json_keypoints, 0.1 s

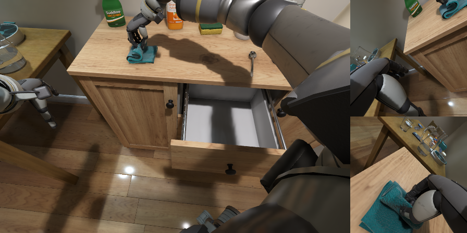R 805 -285 840, 0 0 -100, 68 73 0, 4, tips 13 31 103, 17 48 105, 3 48 105, -11 43 102, -23 44 92. L 677 40 870, 4 -1 -100, -95 31 -4, 81, tips 13 10 103, 18 -89 104, 3 -89 105, -11 -90 102, -24 -88 86. Camera 306 -45 1184, 43 -35 -83, -63 -77 0
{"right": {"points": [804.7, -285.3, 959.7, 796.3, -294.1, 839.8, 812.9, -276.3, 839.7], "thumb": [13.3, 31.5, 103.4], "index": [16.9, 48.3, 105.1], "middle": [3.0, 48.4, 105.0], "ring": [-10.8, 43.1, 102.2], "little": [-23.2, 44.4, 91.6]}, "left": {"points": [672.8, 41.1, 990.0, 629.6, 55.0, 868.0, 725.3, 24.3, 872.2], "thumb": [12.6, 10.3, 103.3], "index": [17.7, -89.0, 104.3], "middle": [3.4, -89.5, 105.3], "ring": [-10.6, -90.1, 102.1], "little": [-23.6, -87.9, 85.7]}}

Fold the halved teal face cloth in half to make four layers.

{"right": {"points": [801.0, -286.8, 959.0, 794.0, -294.1, 839.0, 807.7, -279.5, 838.9], "thumb": [13.3, 31.0, 102.4], "index": [17.4, 50.3, 104.6], "middle": [3.0, 52.4, 104.5], "ring": [-10.8, 50.6, 102.8], "little": [-24.2, 53.4, 92.6]}, "left": {"points": [672.8, 41.2, 989.9, 629.6, 55.0, 867.9, 725.3, 24.4, 872.0]}}
